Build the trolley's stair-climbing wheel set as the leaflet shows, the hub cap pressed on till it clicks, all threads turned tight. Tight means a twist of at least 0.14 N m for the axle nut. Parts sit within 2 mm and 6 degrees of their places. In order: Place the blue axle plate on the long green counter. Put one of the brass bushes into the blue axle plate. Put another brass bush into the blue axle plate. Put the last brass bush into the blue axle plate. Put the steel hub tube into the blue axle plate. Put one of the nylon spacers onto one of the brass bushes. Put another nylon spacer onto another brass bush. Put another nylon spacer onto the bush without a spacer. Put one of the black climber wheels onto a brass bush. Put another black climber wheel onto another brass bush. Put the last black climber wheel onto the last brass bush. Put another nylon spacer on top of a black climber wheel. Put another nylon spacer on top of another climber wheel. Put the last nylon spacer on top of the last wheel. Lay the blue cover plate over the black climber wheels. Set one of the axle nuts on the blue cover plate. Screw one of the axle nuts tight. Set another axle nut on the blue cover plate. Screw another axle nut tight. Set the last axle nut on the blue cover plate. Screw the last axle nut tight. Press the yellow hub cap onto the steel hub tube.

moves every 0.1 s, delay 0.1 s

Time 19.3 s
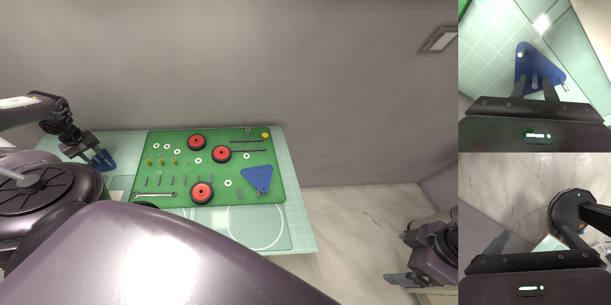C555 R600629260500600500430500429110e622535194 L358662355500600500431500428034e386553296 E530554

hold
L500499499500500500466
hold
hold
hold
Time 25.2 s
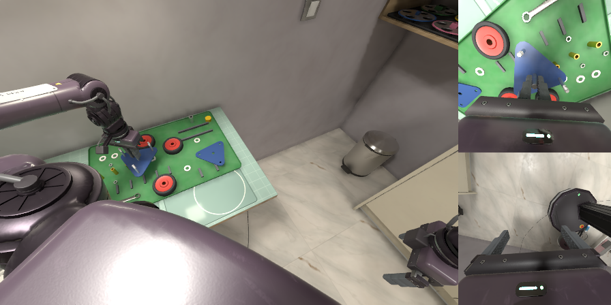C555 R600629260500600500430500429110e622535194 L410646348500600500403500523012e381548286 E530554

L522497496500515500500
L522497496500515500500
L521498495500516500500
L522498496500516500500
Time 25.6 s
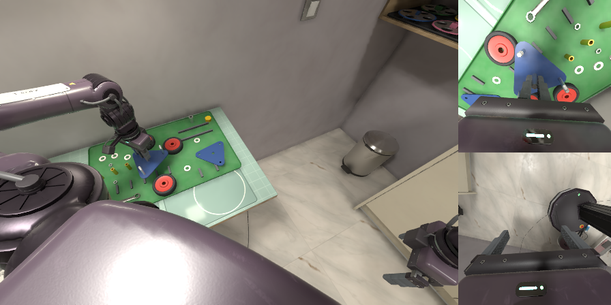C555 R600629260500600500430500429110e622535194 L420645346500600500411500545012e382548289 E530554

L521497496500515500500
L522497496500515499500
L522498496500515500500
L522498495501515500500
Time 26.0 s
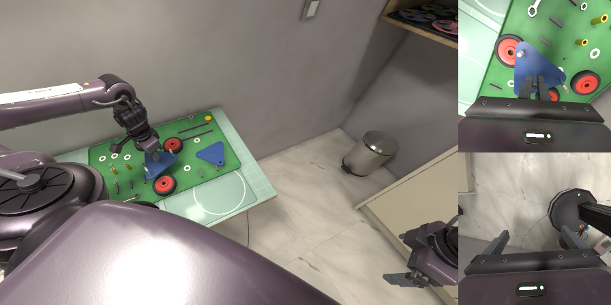C555 R600629260500600500430500429110e622535194 L429645345500600500424501565012e384550293 E530554

L522497496501515500500
L522497496500515500500
L522498496500515500500
L523498496500516500500
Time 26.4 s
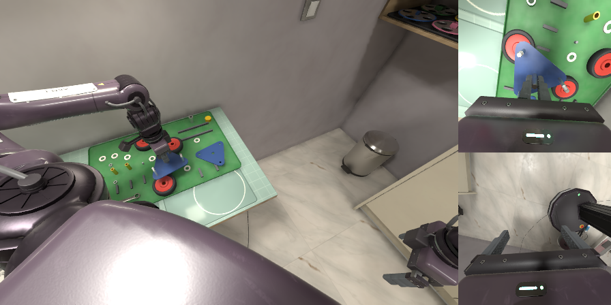C555 R600629260500600500430500429110e622535194 L439645344500600500442500581012e387551299 E530554

L523497495500516500500
L523497495500515500500
L524498496500515499500
L524498496500515499500
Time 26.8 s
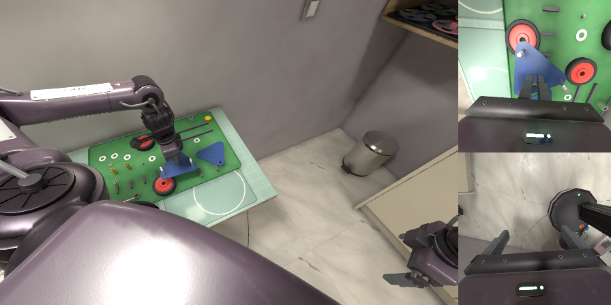C555 R600629260500600500430500429110e621535194 L449645342500600500463500593012e390554305 E530554

L524498495501515500500
L524498495501515500500
L525497496500515500500
L527497496500515500500e518504519
